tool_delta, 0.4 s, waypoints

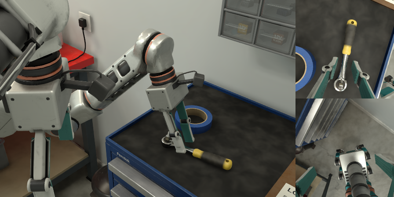R -143 384 372, 0 100 0, 4 0 -100, 144. L 99 568 657, 31 93 -19, -52 0 -85, 39. Camera 603, 0 55 84, 100 0 0

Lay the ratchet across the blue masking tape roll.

R500500500500500500501 L498500508500500500500
